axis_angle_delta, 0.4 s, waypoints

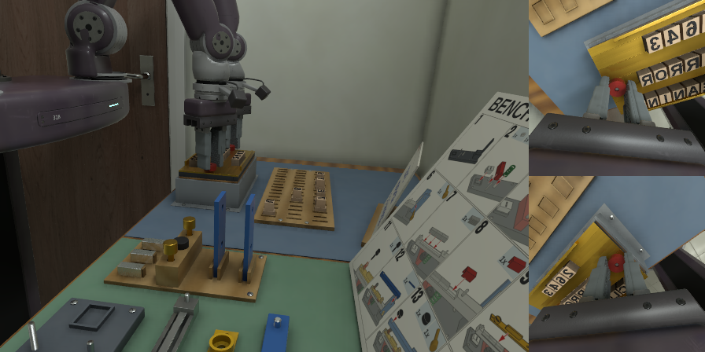R 345 77 88, 0 -2 -100, -54 -84 2, 24. L 345 253 85, 0 -1 -100, -54 -84 1, 25. Base. Camera 537 -627 292, -11 95 -30, 99 13 5

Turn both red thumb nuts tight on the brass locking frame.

right position: 0.0 0.0 0.0; rotation: 0.00 -0.02 -1.00 54.6; gripper: 1.6
left position: 0.0 0.0 0.0; rotation: 0.00 -0.01 -1.00 54.7; gripper: 1.7
base: 0.0 0.0 0.0
